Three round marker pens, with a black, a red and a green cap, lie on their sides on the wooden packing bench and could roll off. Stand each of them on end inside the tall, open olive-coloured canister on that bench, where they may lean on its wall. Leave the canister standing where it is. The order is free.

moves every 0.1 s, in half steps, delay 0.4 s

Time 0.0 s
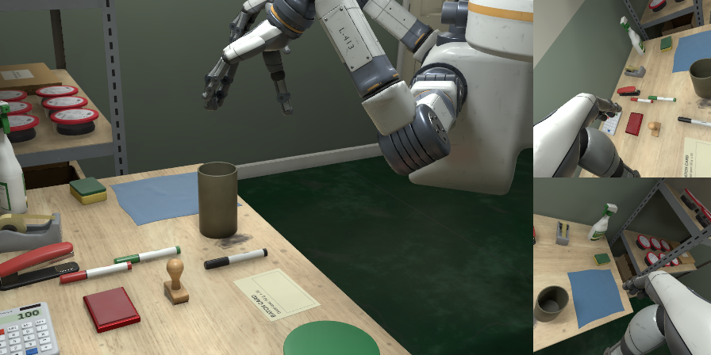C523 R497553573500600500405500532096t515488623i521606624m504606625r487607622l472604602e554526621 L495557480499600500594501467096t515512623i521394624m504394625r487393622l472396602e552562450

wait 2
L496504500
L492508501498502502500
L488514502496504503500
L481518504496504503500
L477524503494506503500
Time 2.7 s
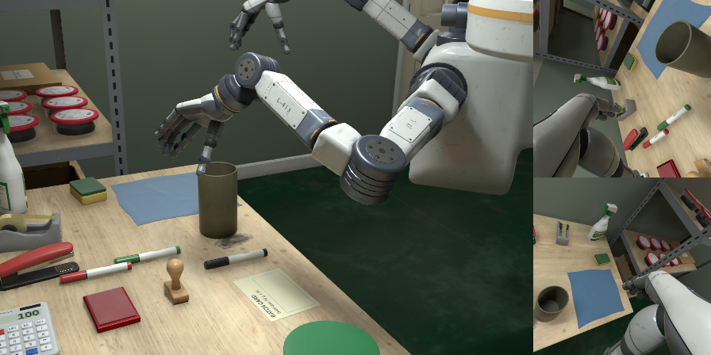C523 R497553573500600500405500532096t515488623i521606624m504606625r487607622l472604602e554525621 L464593510454585473553502415096t515512623i521394624m504394625r487393622l472396602e540577459

L499502510e498502502
Le498498502
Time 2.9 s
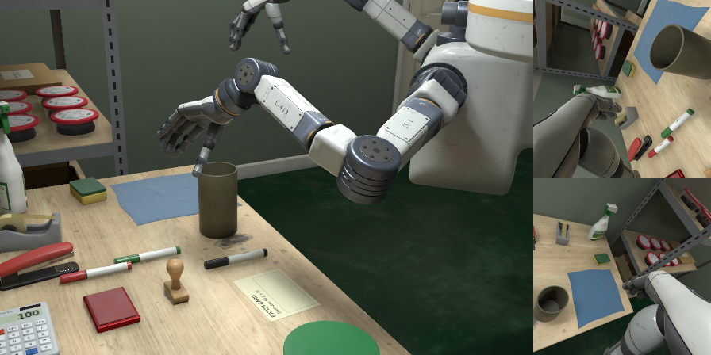C523 R497553573500600500405500532096t515488623i521606624m504606625r487607622l472604602e554525621 L463595514450582474547501412096t515512623i521394624m504394625r487393622l472396602e539577459

hold
L500500498
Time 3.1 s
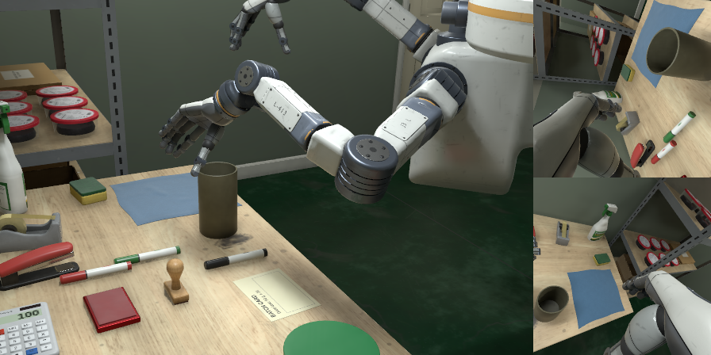C523 R497553573500600500405500532096t515488623i521606624m504606625r487607622l472604602e554525621 L462596516448581475544500410096t515512623i521394624m504394625r487393622l472396602e538577460

hold
hold
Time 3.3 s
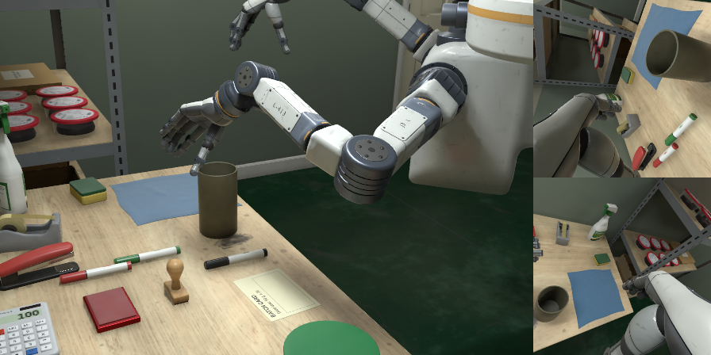C523 R497553573500600500405500532096t515488623i521606624m504606625r487607622l472604602e554526621 L462596517447581475543500410096t515512623i521394624m504394625r487393622l472396602e538577460

L500500500498500502500i499500500m500510500r500504501
Li497500500m500534493r500524499l501512505
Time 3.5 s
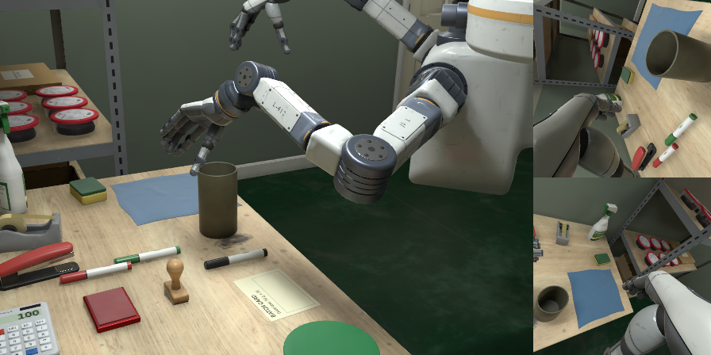C523 R497553573500600500405500532096t515488623i521606624m504606625r487607622l472604602e554525621 L462596517447581475543500410096t515512623i521394624m504394625r487393622l472396602e538577460

L500500500500500500500i495500500m501555471r501558481l505543504
Li495500500m502550457r502560455l507563481
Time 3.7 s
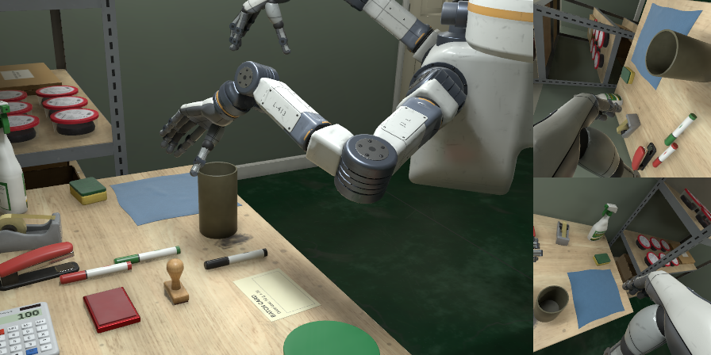C523 R497553573500600500405500532096t515488623i521606624m504606625r487607622l472604602e554525621 L463596517447581475543500410096t515512623i521394624m504394625r487393622l472396602e538577460

L500500500m502528461r502539450l505551457
Lr502512466l503524457
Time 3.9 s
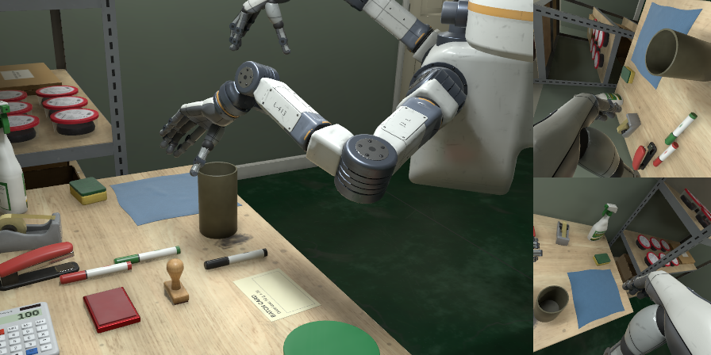C523 R497553573500600500405500532096t515488623i521606624m504606625r487607622l472604602e554525621 L462596517447581474543500410096t515512623i520394624m504407625r487400622l472398603e538577460

Lm501503492r501501488
Lm500500494l500499491
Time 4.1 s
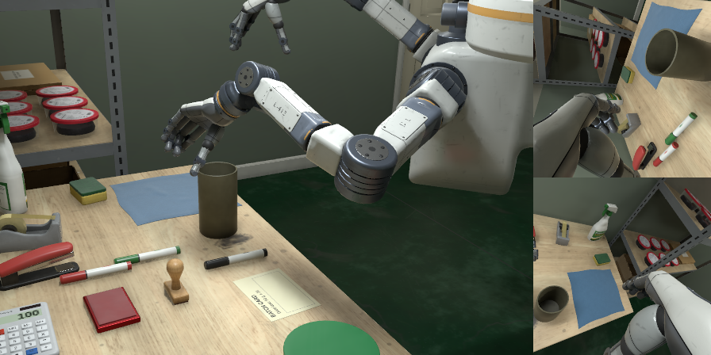C523 R497553573500600500405500532096t515488623i521606624m504606625r487607622l472604602e554525621 L462596517447581474543500410076t515512623i517395624m505448600r488449604l476438606e538577460

Lm500500496r500500498l500499497
Lr500500496l500499497
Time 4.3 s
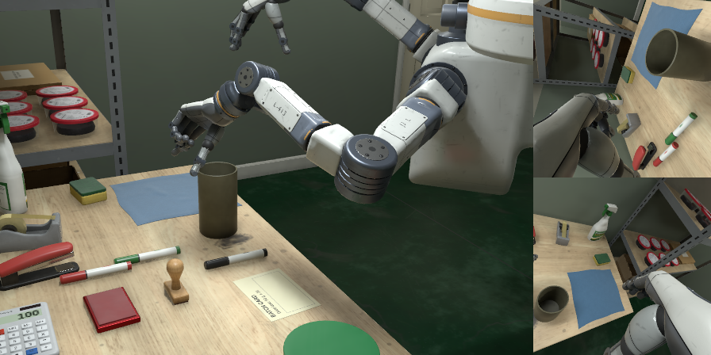C523 R497553573500600500405500532096t515488623i521606624m504606625r487607622l472604602e554525621 L462596517447581474543500410072t515512623i515395624m506456580r489460573l478462569e538577460

hold
hold
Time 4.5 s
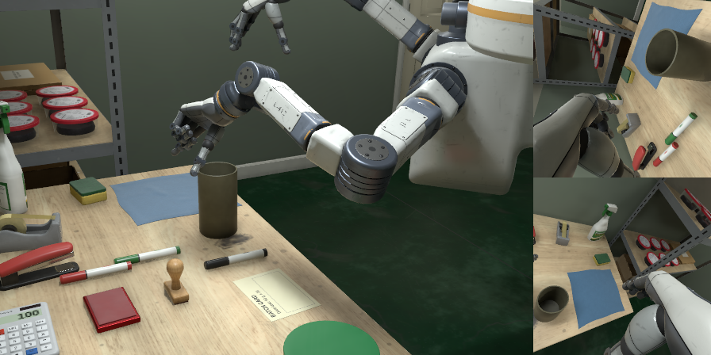C523 R497553573500600500405500532096t515488623i521606624m504606625r487607622l472604602e554525621 L462596517447581474543500410072t515512623i515395624m506457577r490460570l479462563e538577460

L488522517t500489502i500517502
L474548531
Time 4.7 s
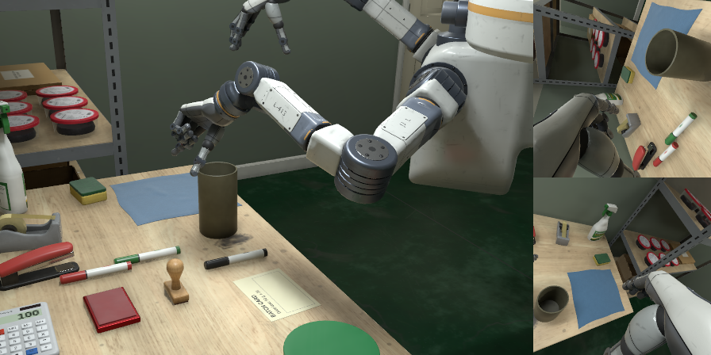C523 R497553573500600500405500532096t515488623i521606624m504606625r487607622l472604602e554525621 L462596517447581474543500410072t515512623i515395624m506456575r490460569l478461561e538577460

L469572534500500498500t500488501i500515501
L474586531t500490500i500510500
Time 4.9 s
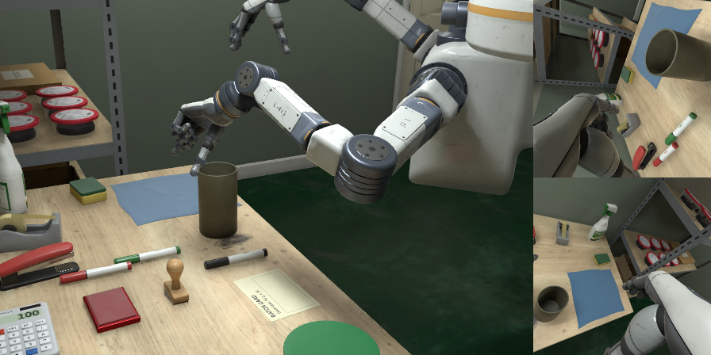C523 R497553573500600500405500532096t515488623i521606624m504606625r487607622l472604602e554525621 L462596517447581474543500410072t515512623i515395624m506456575r490460567l478461560e538577460

L481594522t500491500i500511500
L488596517500502502500t500490500i500511500
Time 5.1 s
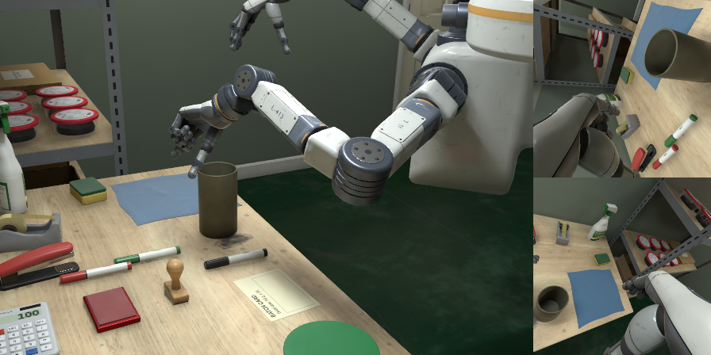C523 R497553573500600500405500532096t515488623i521606624m504606625r487607622l472604602e554525621 L460601520447581474543500410057t515504625i515408626m506456575r490460566l478461560e536581463

L493598511t500490500i500511500
L495596507t500491500i500505500
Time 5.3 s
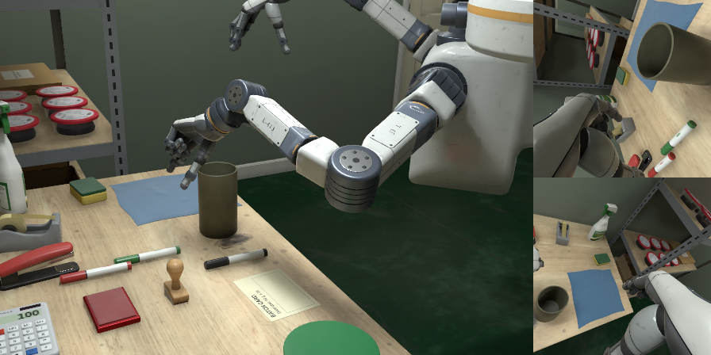C523 R497553573500600500405500532096t515488623i521606624m504606625r487607622l472604602e554525621 L457610523448582474543500410049t515498625i515413626m506456575r490460566l478461560e534586466

L498584504t500492500i500505500
L500564502t500491500
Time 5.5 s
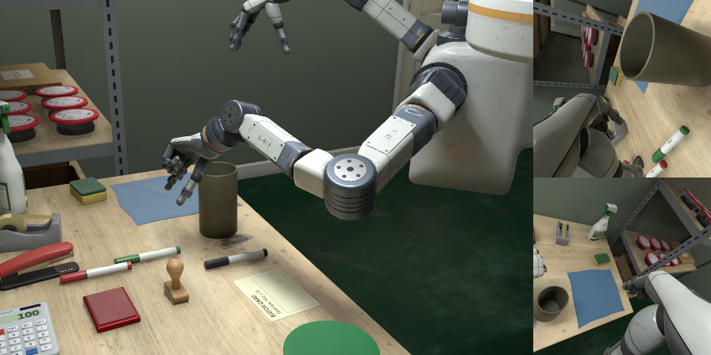C523 R497553573500600500405500532096t515488623i521606624m504606625r487607622l472604602e554525621 L455621525448581475543499410039t515493625i515421626m506456575r490460566l478461560e534590468

L500534500t500494499i501511498m500500499r500500499
Li500501500m500500499
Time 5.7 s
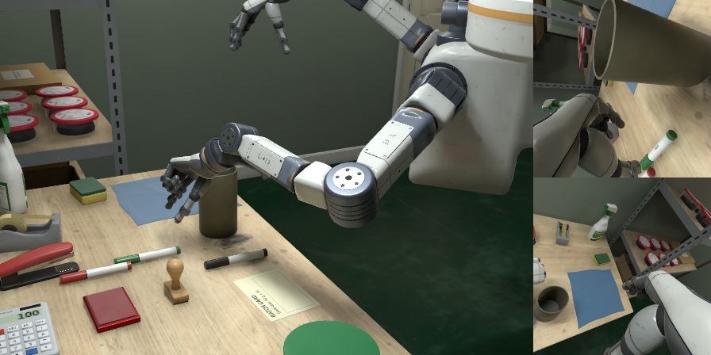C523 R497553573500600500405500532096t515488623i521606624m504606625r487607622l472604602e554525621 L454631526447581475543499410031t515487625i515426626m506457574r490460566l478461560e536594469

Lt500498500m500499500
Lm500500501
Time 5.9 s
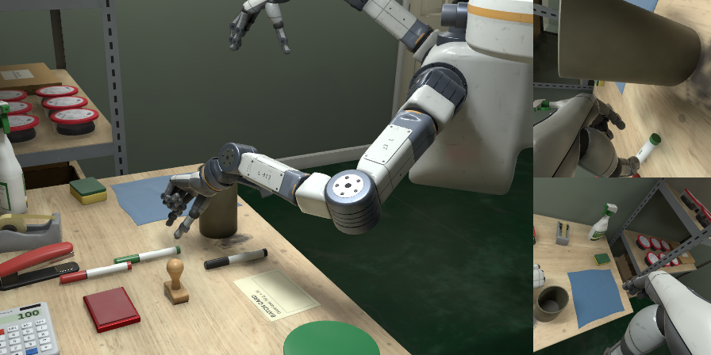C523 R497553573500600500405500532096t515488623i521606624m504606625r487607622l472604602e554525621 L454638526447581475543500410025t515482625i515428626m506457574r490460566l478461560e537596470

hold
hold
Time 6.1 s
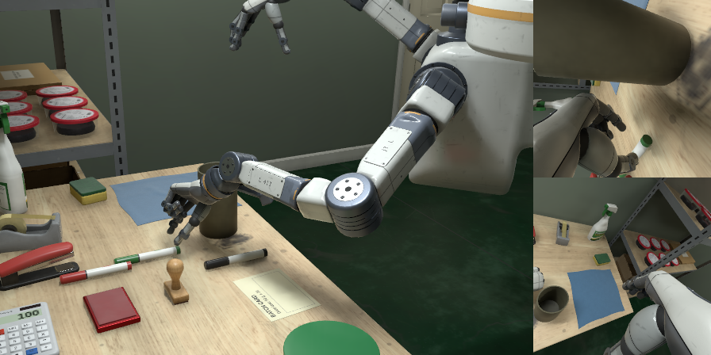C523 R497553573500600500405500532096t515488623i521606624m504606625r487607622l472604602e554525621 L454640526447581475543500410019t515479624i516433625m506457574r490460566l478461560e537597471

L500502500
L502506498
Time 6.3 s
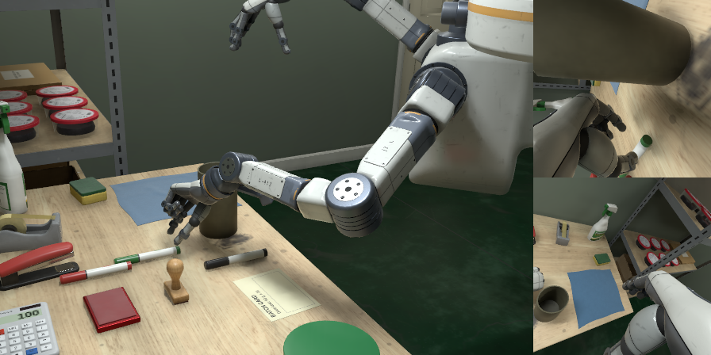C523 R497553573500600500405500532096t515488623i521606624m504606625r487607622l472604602e554525621 L454640526447581475543500410020t515478625i515429626m506456574r490460566l478461560e537597471

L502508496
L501508494
L501510494
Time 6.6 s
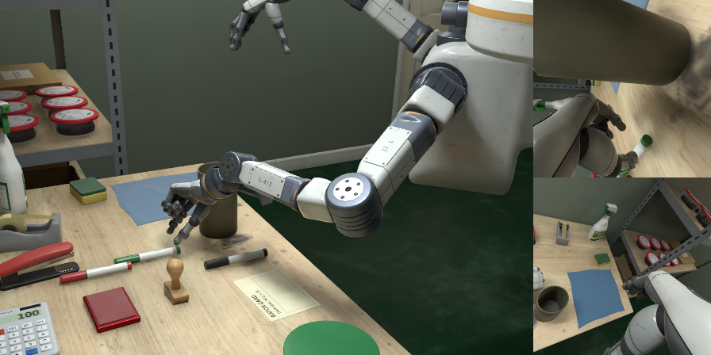C523 R497553573500600500405500532096t515488623i521606624m504606625r487607622l472604602e554525621 L454640526447581475543500410020t515478625i515429626m506457575r490460566l478461560e537597471

L503512494
L503510494
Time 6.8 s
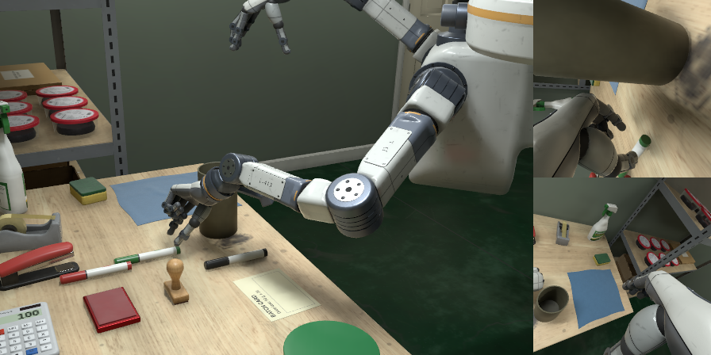C523 R497553573500600500405500532096t515488623i521606624m504606625r487607622l472604602e554525621 L454641525447581475543500410020t515478625i515429626m506457575r490460566l478461560e537597470

L501510494
L500510496502500500500t500498500i500502500
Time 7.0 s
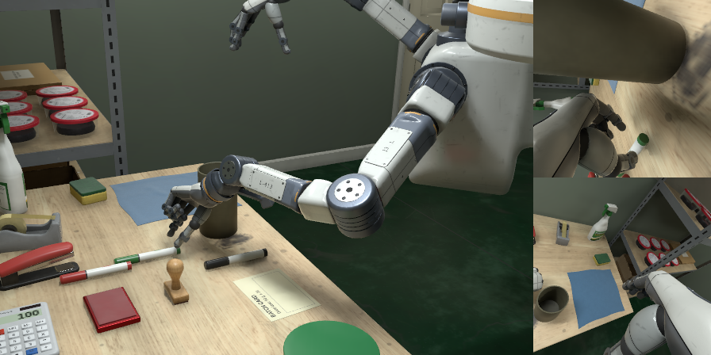C523 R497553573500600500405500532096t515488623i521606624m504606625r487607622l472604602e554525621 L455642525447581475543500410020t515478625i515429626m506457575r490460566l478461560e538597470

L500510500
L500510500
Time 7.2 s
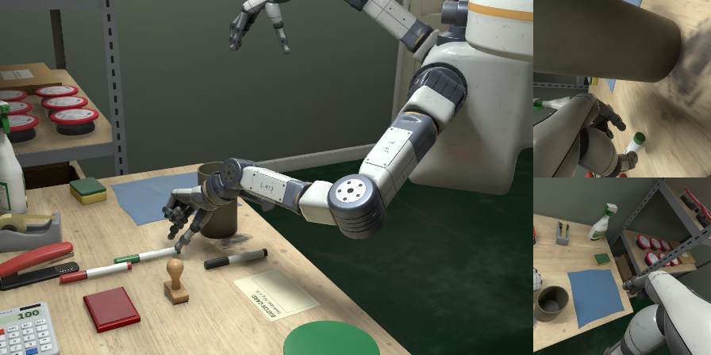C523 R497553573500600500405500532096t515488623i521606624m504606625r487607622l472604602e554525621 L455643524447581475543500410020t515478625i515429626m506457575r490460566l478461560e538597470

L502512502
L500512500
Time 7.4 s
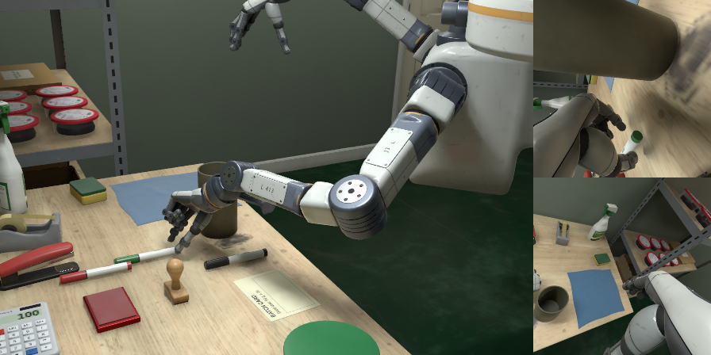C523 R497553573500600500405500532096t515488623i521606624m504606625r487607622l472604602e554525621 L455644524447581475543500410020t515477625i515429626m506457575r490460566l478461560e538598470

L500512500
L500510500
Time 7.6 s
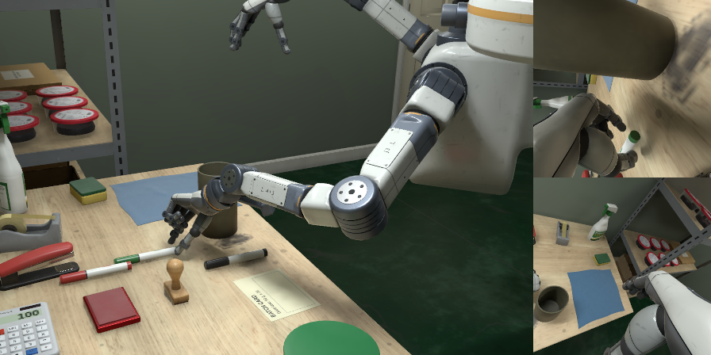C523 R497553573500600500405500532096t515488623i521606624m504606625r487607622l472604602e554525621 L455646524447581475543500410018t516476625i516431626m506457575r490460566l478461560e539598470

L500510500
L500500500
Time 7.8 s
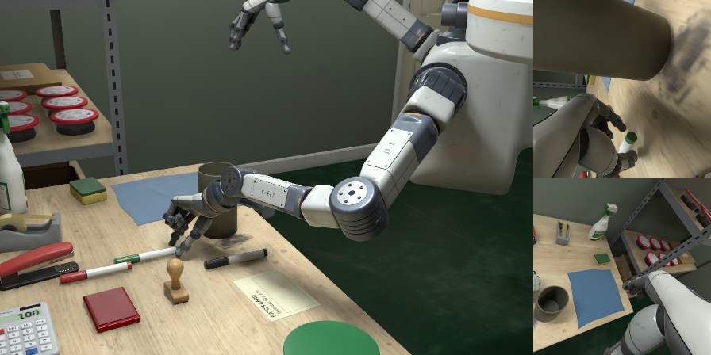C523 R497553573500600500405500532096t515488623i521606624m504606625r487607622l472604602e554525621 L455647524447581475543500410017t516476625i516431626m506457575r490460566l478461560e539599470

hold
hold
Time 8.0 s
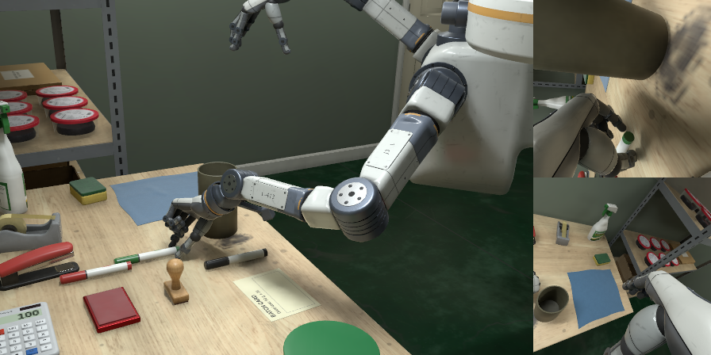C523 R497553573500600500405500532096t515488623i521606624m504606625r487607622l472604602e554525621 L455648524447581475543500410017t515476625i516431626m506457575r490460566l478461560e539599470

hold
hold
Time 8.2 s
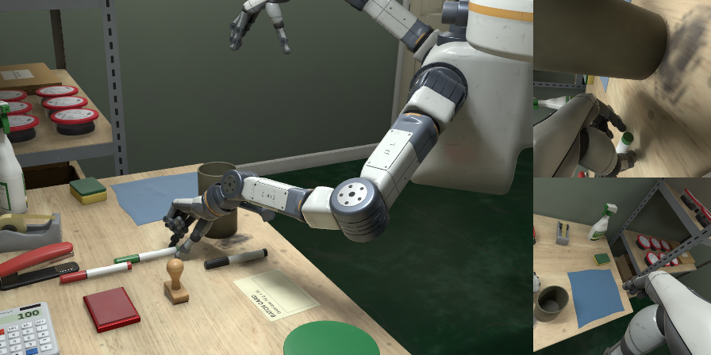C523 R497553573500600500405500532096t515488623i521606624m504606625r487607622l472604602e554525621 L455648524447581475543500410017t515476625i515431626m506457575r490460566l478461560e539599470

hold
L500498500t501494500i500506500
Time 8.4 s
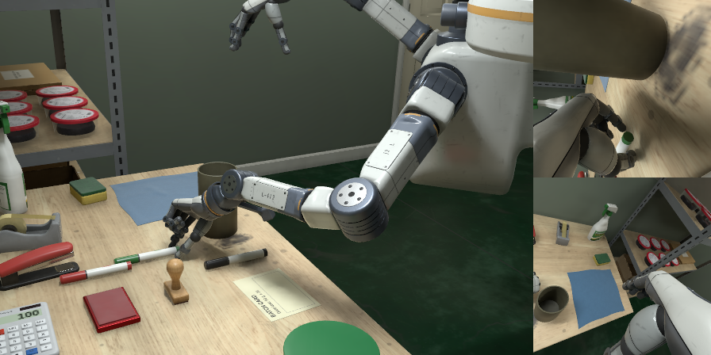C523 R497553573500600500405500532096t515488623i521606624m504606625r487607622l472604602e554525621 L455648524447581475543500410017t515476625i515431626m506457575r490460566l478461560e539599470

L500496500t500494500
Lt500494500i500506500
Lt499495500i500507500
Lt500495500i500507500
Lt500495500i501507500
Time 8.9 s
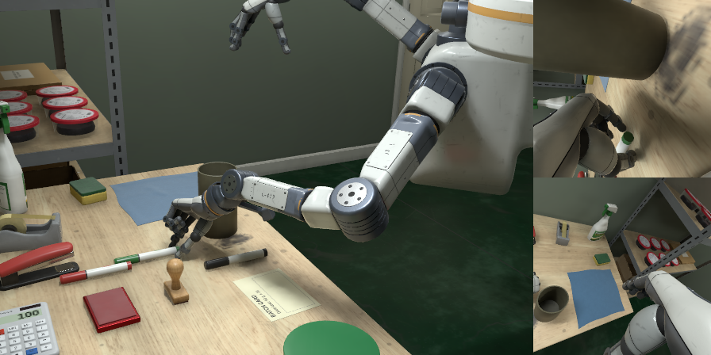C523 R497553573500600500405500532096t515488623i521606624m504606625r487607622l472604602e554525621 L455648524447581475543500410013t515473625i515433626m506457575r490460566l478461560e539599470

Lt501496498i501505498
Lt501490496i502510496m500500498r500499498l501500498
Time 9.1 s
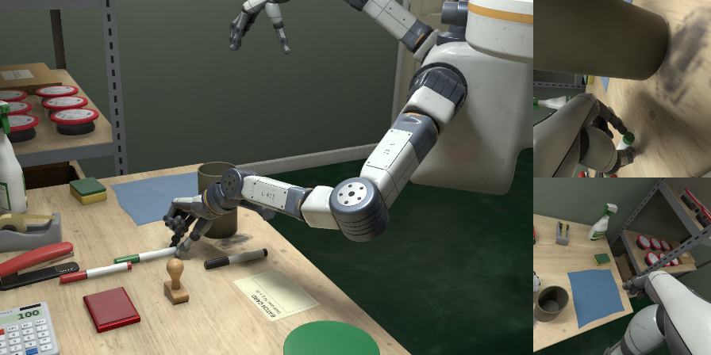C523 R497553573500600500405500532096t515488623i521606624m504606625r487607622l472604602e554525621 L455647524447581475543500410008t515470625i516437626m506457575r490460566l478461560e539599470

L500498500t501485495i502514494m500500497r500500497
L500480500t501484495i502514495r500500497l501500497
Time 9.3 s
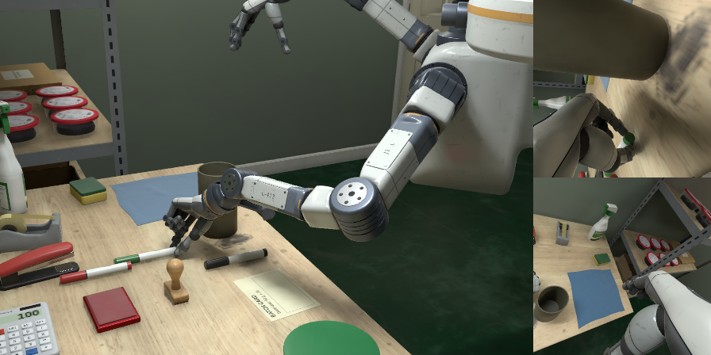C523 R497553573500600500405500532096t515488623i521606624m504606625r487607622l472604602e554525621 L455647524447581475543500410005t515468625i515440626m506457575r490460566l478461560e539599470

L500460500504498499500m500500497r500500497
L498446500513490492500m500500497r500500497l501500497
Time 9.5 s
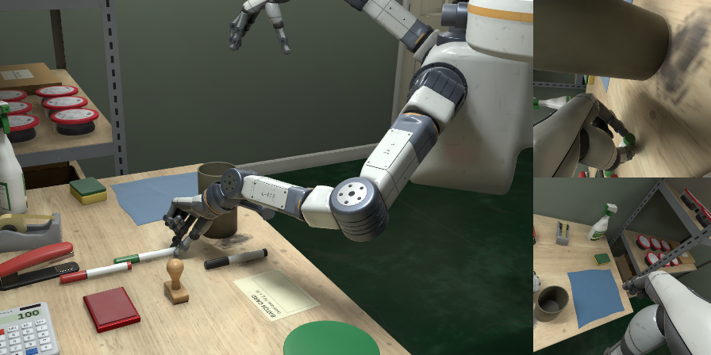C523 R497553573500600500405500532096t515488623i521606624m504606625r487607622l472604602e554525621 L455647524447581475543500410005t515468625i516441626m506457575r490460566l478461560e539599470

L498442500522484483500t502485495m500500497r500500497
L498438500525484481500m500500497r500500497l500500498
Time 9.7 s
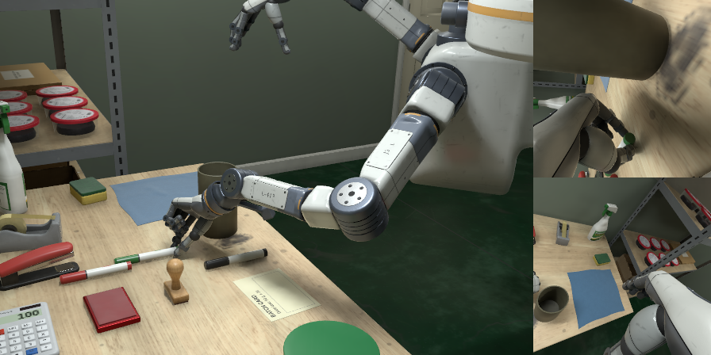C523 R497553573500600500405500532096t515488623i521606624m504606625r487607622l472604602e554525621 L455647524447581475543500410004t515468624i516441625m506456573r490460564l479461558e539598470

L500438500525484481500m500500497r500500497l500500498
L500438500527482481500
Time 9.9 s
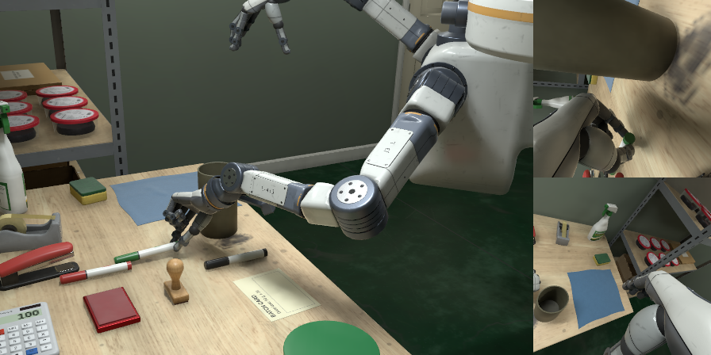C523 R497553573500600500405500532096t515488623i521606624m504606625r487607622l472604602e554525621 L455641524448582477544502410004t515467624i516441625m506456571r490460562l479461556e538596469

L500440502527482481500m500500497r500499498l500499498
L502440502527482481500
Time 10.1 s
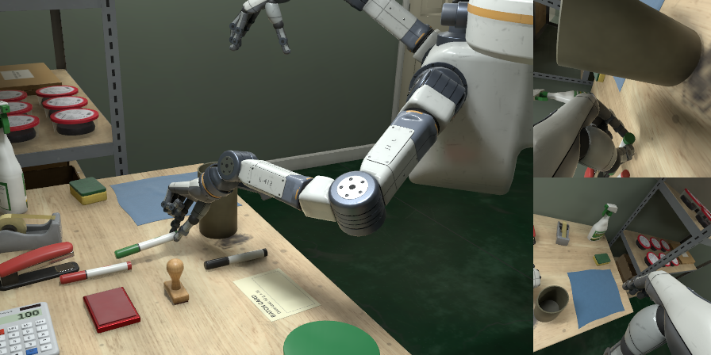C523 R497553573500600500405500532096t515488623i521606624m504606625r487607622l472604602e554525621 L455635524456588481550507414004t515467624i516441626m507456569r491460560l480461555e537594468

L501442504524482483500
L501440504524482483500m500499497r499499499l500499499
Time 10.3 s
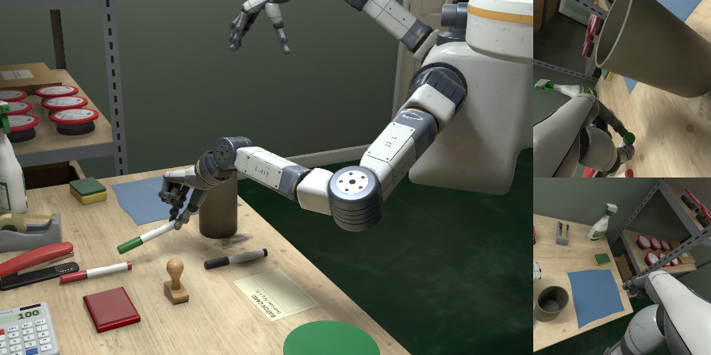C523 R497553573500600500405500532096t515488623i521606624m504606625r487607622l472604602e554525621 L455628524463592488556511418004t515467624i516441626m507456567r491460559l479461554e536592468

L503444504525484481500
L505442507527484481500
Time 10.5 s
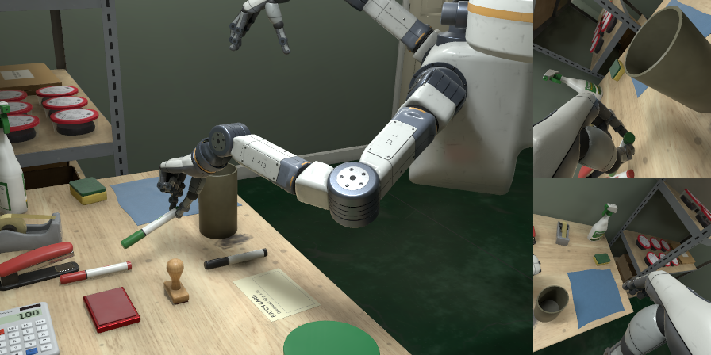C523 R497553573500600500405500532096t515488623i521606624m504606625r487607622l472604602e554525621 L456622525470595495562516423004t515467624i516441626m507456566r491460558l479460552e535590467

L507442509527482481500r500498499l500499499
L507444509525482481500
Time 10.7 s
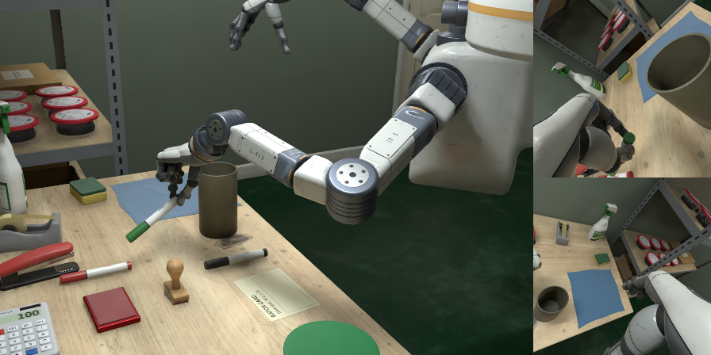C523 R497553573500600500405500532096t515488623i521606624m504606625r487607622l472604602e554525621 L456615526476597502569518430004t515467624i516441626m507456565r491459557l479460552e534589468

L507444509525484481500
L511444511527484481500
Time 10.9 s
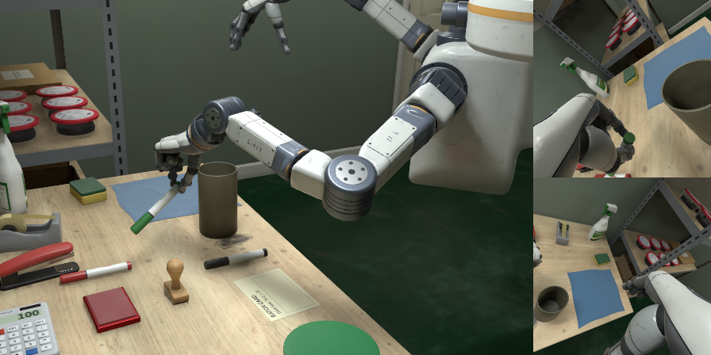C523 R497553573500600500405500532096t515488623i521606624m504606625r487607622l472604602e554525621 L457609527483598511574520436004t515467624i516441626m507455563r490459557l478459551e533587468

L512446514526482483500
L514448516524482483500
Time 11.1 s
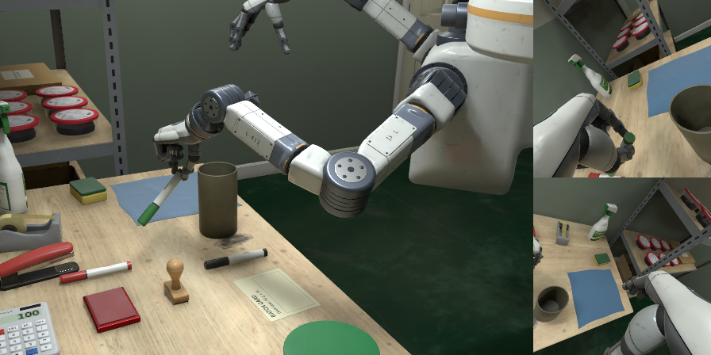C523 R497553573500600500405500532096t515488623i521606624m504606625r487607622l472604602e554525621 L458603528489597520580521443004t515467624i516441626m507455563r490458556l478458551e532586468

L516450518525484481500
L519452523527484481500
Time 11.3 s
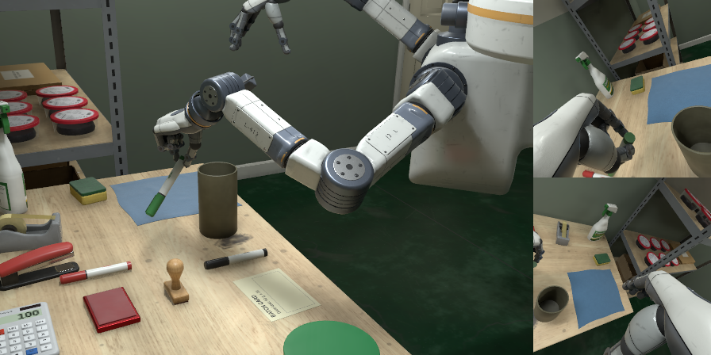C523 R497553573500600500405500532096t515488623i521606624m504606625r487607622l472604602e554525621 L459597529494596529584520450004t515467624i516441626m507455563r490457556l478458551e531585469

L521456525527482481500
L525462529525482481500
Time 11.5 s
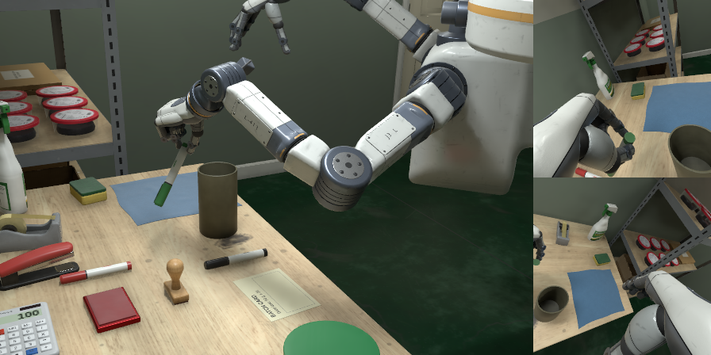C523 R497553573500600500405500532096t515488623i521606624m504606625r487607622l472604602e554525621 L461591531498593538589519458004t515467624i516441626m507455563r490457556l478458551e530584469

L528468534527482481500
L532478538526482483500
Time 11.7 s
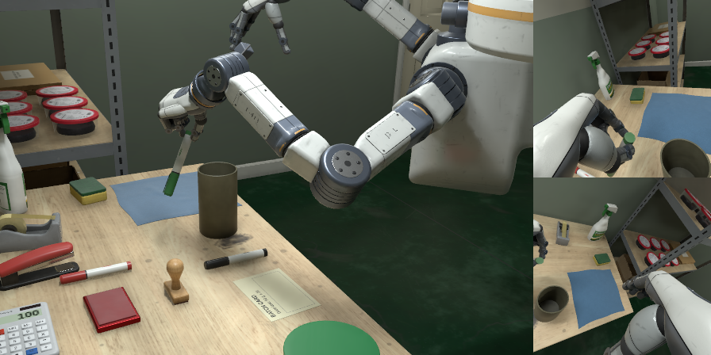C523 R497553573500600500405500532096t515488623i521606624m504606625r487607622l472604602e554525621 L463585534502588547593516466004t515467624i516441626m507455563r490457556l478458551e530584470

L533490540524484483500
L530500536522488485500
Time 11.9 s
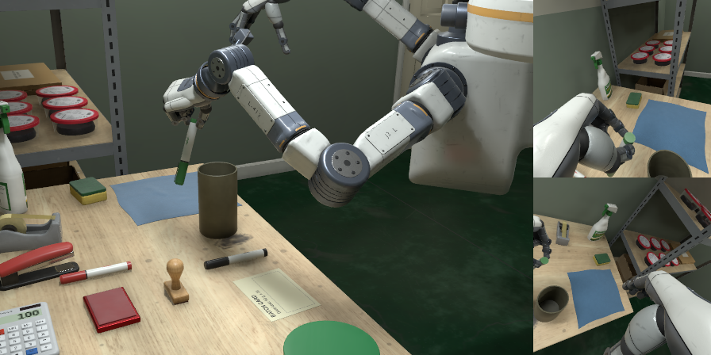C523 R497553573500600500405500532096t515488623i521606624m504606625r487607622l472604602e554525621 L466580537504583555596513474004t515467624i516441626m507455563r490457556l478458551e529584470

L523508527518490488500
L512506514511494493500
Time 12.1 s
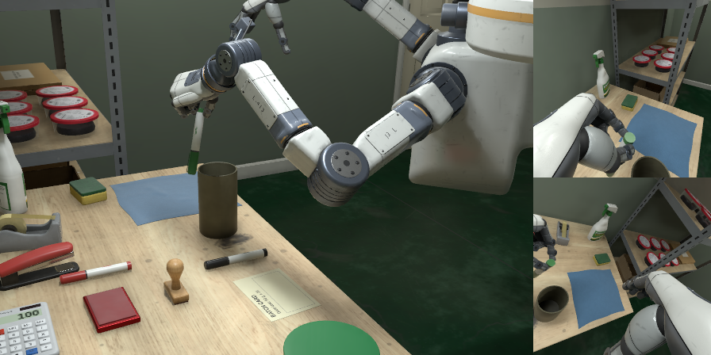C523 R497553573500600500405500532096t515488623i521606624m504606625r487607622l472604602e554525621 L469577541506577564598508481004t515467624i516441626m507455563r490457556l478458551e530585470

L503502504
hold
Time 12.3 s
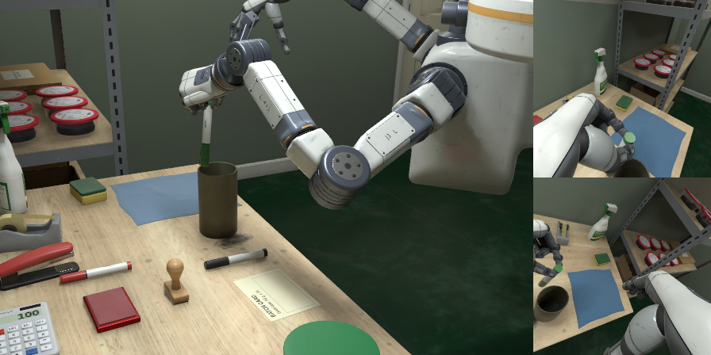C523 R497553573500600500405500532096t515488623i521606624m504606625r487607622l472604602e554525621 L473576546506571570599504487004t515467624i516441626m507455563r490457556l478458551e531586470

hold
L497516492502500498500
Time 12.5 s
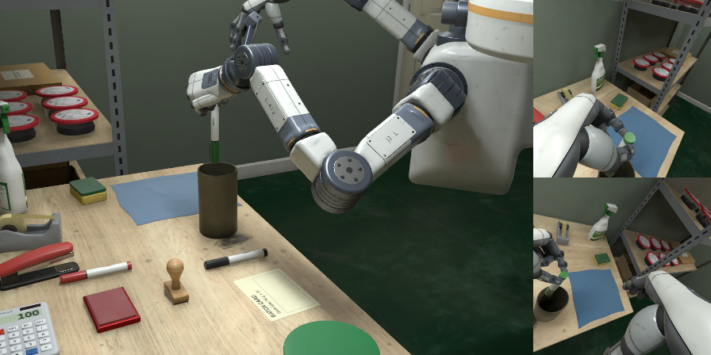C523 R497553573500600500405500532096t515488623i521606624m504606625r487607622l472604602e554525621 L475577549506566575600501491004t515467624i516441626m507455563r490457556l478458551e531588470

L494534483504500497500
L496554485
